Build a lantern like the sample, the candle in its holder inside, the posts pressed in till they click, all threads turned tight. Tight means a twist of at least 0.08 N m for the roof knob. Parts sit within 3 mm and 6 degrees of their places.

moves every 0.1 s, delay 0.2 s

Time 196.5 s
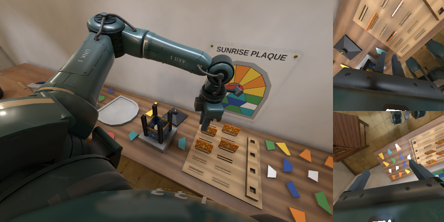C542 R615535249500600500422500562110e606489175 L538594327499600499493499400020e467523343 E539542

L507527497500518499500e513511500
L505527499500518499500
L502523500500513500500
L501519500500508500500
L500512500
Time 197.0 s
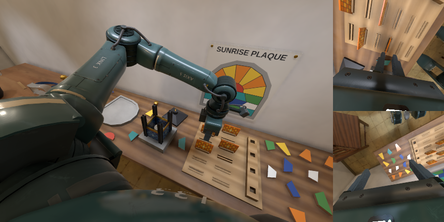C542 R615535249500600500422500562110e606489175 L542609325499600499460499408020e474529344 E539542

L500507500
L499503500500500500500
hold
hold
hold
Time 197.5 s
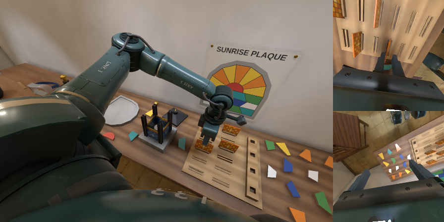C542 R615535249500600500422500562110e606489175 L542612325499600499457499410020e474531344 E539542

hold
L500505499500500500509
L500511499
L499517499
L500520500
L500518500
L500513500
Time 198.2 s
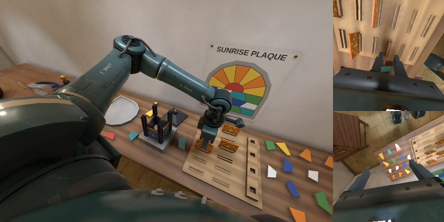C542 R615535249500600500422500562110e606489175 L542618325499600499457499410029e475535344 E539542

L500507500
L500504500
hold
hold
L500499500500500500471
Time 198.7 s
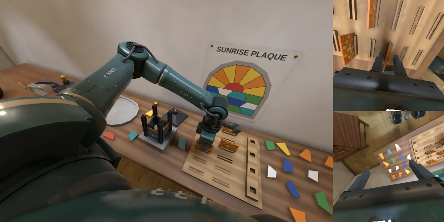C542 R615535249500600500422500562110e606489175 L542623325499600499457499410029e476537344 E539542

hold
hold
hold
hold
hold
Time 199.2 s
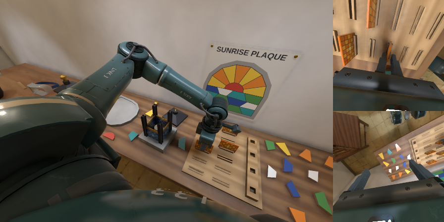C542 R615535249500600500422500562110e606489175 L542623325499600499457499410004e476537344 E539542

hold
hold
L500491500
L500480500500498500500
L499468500500491500500
L496462501500484500500e488478500
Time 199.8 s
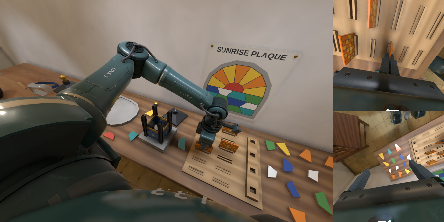C542 R615535249500600500422500562110e606489175 L542619325499600499458499409003e475535344 E539542

L492460503500481500500e485475499
L486462506500481500500e480479499
L480466508500481500500
L476469510500480500500
L471474512500480501500
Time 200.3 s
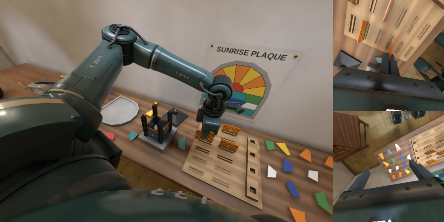C542 R615535249500600500422500562110e606489175 L537601327500600500486500401003e465524344 E539542

L468478513500481501500
L467481514500481500500
L466482514500481500500
L465482514500480500500
L466482514500480501500
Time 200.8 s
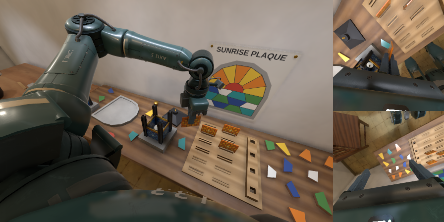C542 R615535249500600500422500562110e606489175 L521588333500600500522500402003e445521341 E539542

L466482515500481501500
L466482515500481501500e466502487
L466482514500481500500
L466482514500480500500
L465484514500480501500
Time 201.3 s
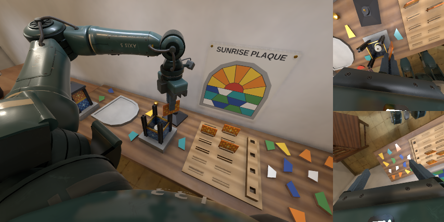C542 R615535249500600500422500562110e606489175 L502578341500600500555500417003e425523335 E539542

L466488515500481501500
L470504513500481500500
L477519510500482500500
L487525506500486501500
L496522502500492501500
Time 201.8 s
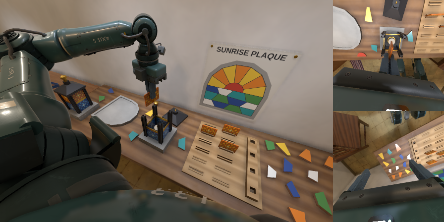C542 R615535249500600500422500562110e606489175 L485575348501600500581499442003e412531327 E539542

L500515500500497500500
L500508500500499500500
L500504500
L500502500
L500501500
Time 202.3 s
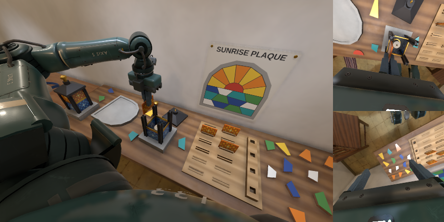C542 R615535249500600500422500562110e606489175 L483583349500600500587500451003e411533327 E539542

hold
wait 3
L500503500
L501506501
L501508501
L501507501
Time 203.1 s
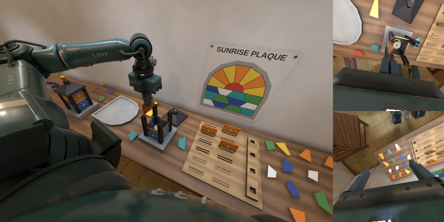C542 R615535249500600500422500562110e606489175 L483585349500600499587500451003e411534327 E539542

L500505500
hold
hold
L500507500
L500514500
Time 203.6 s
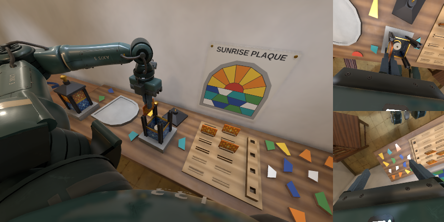C542 R615535249500600500422500562110e606489175 L483587349500600500587500451003e411534327 E539542

L500521499
L500523500
L500520500
L500515500
L500511500
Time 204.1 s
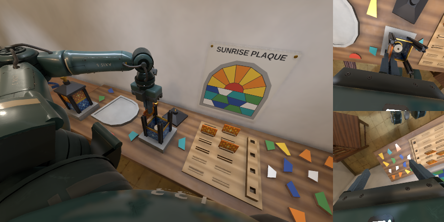C542 R615535249500600500422500562110e606489175 L483597349500600499587500451003e411536327 E539542

L500508500
hold
hold
hold
L500503499
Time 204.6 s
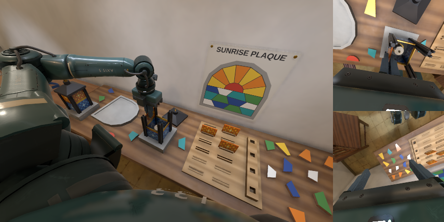C542 R615535249500600500422500562110e606489175 L483599349500600500587500451003e412536327 E539542

L500502499500500500512
hold
L500501500
hold
hold
hold
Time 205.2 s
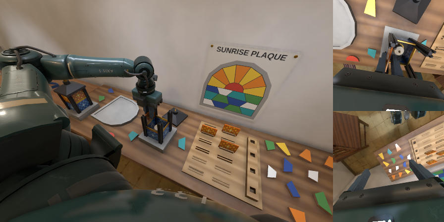C542 R615535249500600500422500562110e606489175 L483600349500600500587500451015e411536327 E539542

L500491500
L500480500e499493498
L501469499500503500500
L503463499500507500505
L510465499499513500500
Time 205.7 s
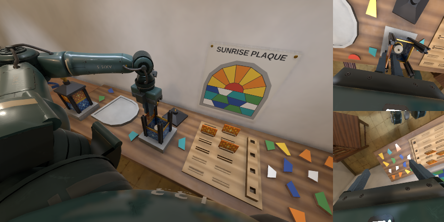C542 R615535249500600500422500562110e606489175 L483592349500600500586500449015e411534327 E539542

L520471500499517500500
L530483500500519500500
L537495499500519500500
L539504499500519500500
L539507499500519500500
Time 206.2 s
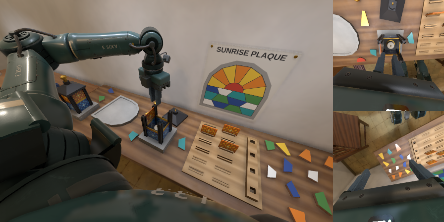C542 R615535249500600500422500562110e606489175 L495580349500600499568500426020e422526333 E539542

L539508499500518500500e536487513
L539507499500518500500
L539507499500519499500
L539508499500519499500
L539508499500519499500
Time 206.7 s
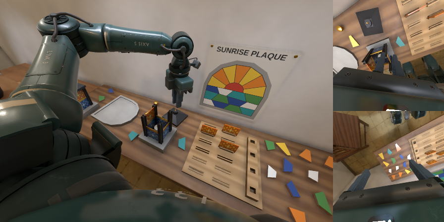C542 R615535249500600500422500562110e606489175 L518584348500600499535499406020e442521341 E539542

L539507499501519500500
L539507499501519500500
L538509499500518499500
L537513499500518499500
L535517499500519500500
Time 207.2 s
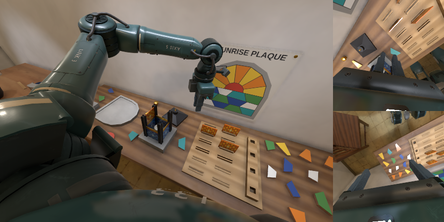C542 R615535249500600500422500562110e606489175 L539589348500600499501499400020e463522343 E539542

L530524499500519500500
L524529500500519499500
L516534500500519499500e518516499
L510536500500518499500e514515499
L504531500501513500500e509513499
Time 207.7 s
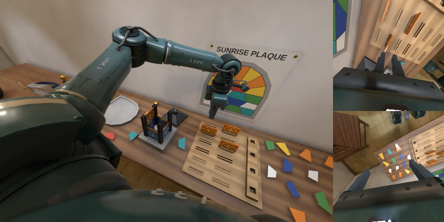C542 R615535249500600500421500562110e606490175 L552604348499600499466499406020e479530343 E539542

L501522500501507500500
L500513500
L500507500
L500503500
hold
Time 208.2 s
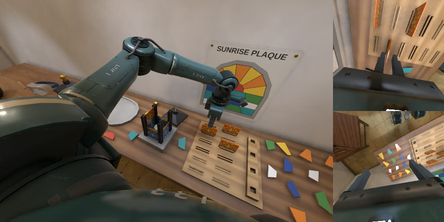C542 R615534249500600500422500562110e606489175 L552612348499600500457499410020e481534343 E539542

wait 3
L500505500
L499511500
L499518500
L500520500
L500518500
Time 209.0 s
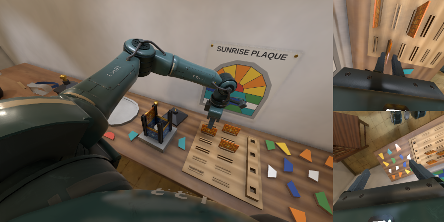C542 R615534249500600500422500562110e606489175 L552616348499600500457499410020e482536343 E539542

L500513500
L500507500
L500503500
hold
L500501501
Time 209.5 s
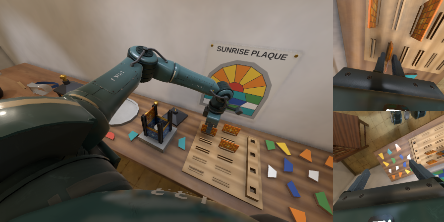C542 R615534249500600500422500562110e606489175 L552622348499600500457500410020e483539343 E539542

L500501500500500500480
L500500500
hold
hold
hold
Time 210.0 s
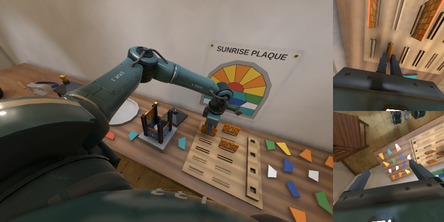C542 R615534249500600500422500562110e606489175 L552623348499600500457500410004e483539343 E539542

hold
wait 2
L500492500
L500481500
L500468500
L500458499499501500500
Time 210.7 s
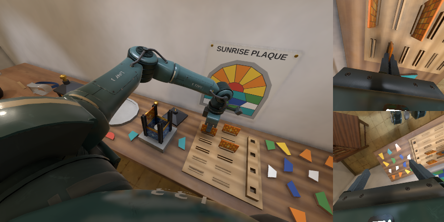C542 R615534249500600500422500562110e606489175 L552619348499600500457500410003e482537343 E539542

L499451499
L497450499500501500500
L489452498500501500500
L479455496e477474500
L468464495500501500500e467478501
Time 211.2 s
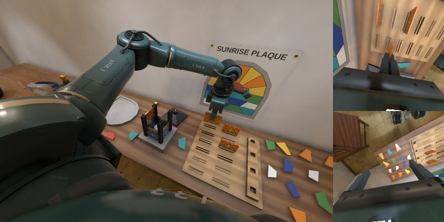C542 R615534249500600500422500562110e606489175 L551597347500600500456500410003e476526343 E539542

L459473493
L453483492499501501500
L451489492499501501500
L450492491
L449492491500501500500
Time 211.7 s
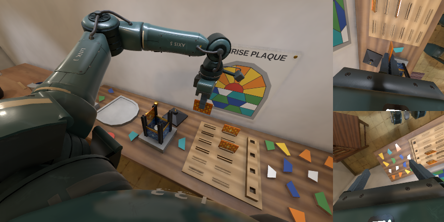C542 R615535249500600500422500562110e606489175 L532582344500600500454500411003e454520343 E539542

L449492491500502500500
L449492492
L450491492499501501500
L451493492
L456501492500501501500
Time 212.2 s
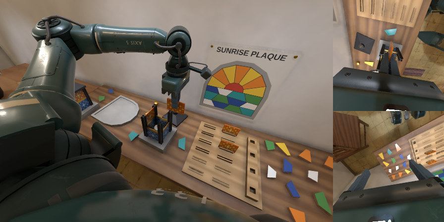C542 R615535249500600500422500562110e606489175 L502577338501600500452500412003e427525336 E539542

L463510494
L478516497
L491517499
L499513500
L500508500
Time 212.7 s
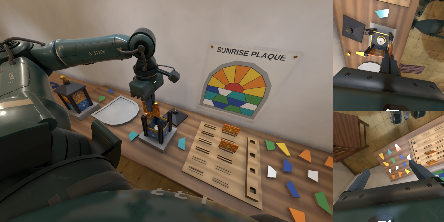C542 R615535249500600500422500562110e606489175 L487580336500600500452500412003e412533328 E539542

L500504500
L500502500
hold
hold
hold
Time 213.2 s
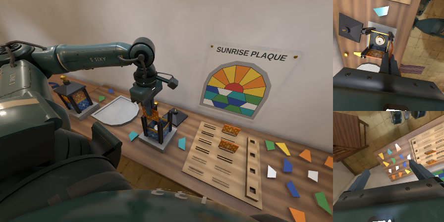C542 R615535249500600500422500562110e606489175 L487584336500600500452500412003e412534327 E539542

L500500500
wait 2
L500504500500501500500
L501507501
L500509501
L500508501
L500504500
hold
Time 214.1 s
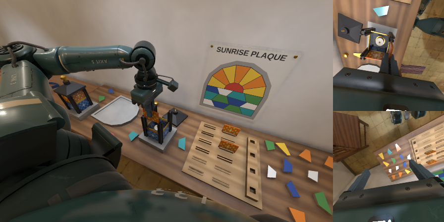C542 R615535249500600500422500562110e606489175 L487587336500600499451499413003e412534328 E539542

hold
L500506500
L500514500
L500521500
L500523500
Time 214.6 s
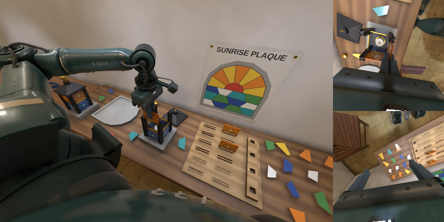C542 R615535249500600500422500562110e606489175 L487589336500600500451499413003e412535328 E539542

L500521500
L500515500
L500510500
L500507500e502497500
L500504500
